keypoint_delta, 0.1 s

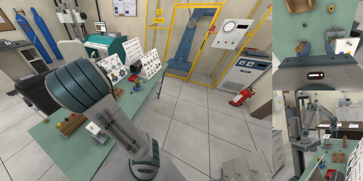R -283 491 431, 1 100 0, 87 -1 -49, 47. Base. Camera 1528, 0 66 75, 100 0 0

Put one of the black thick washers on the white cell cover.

R479527542507499497492500506 B500500500
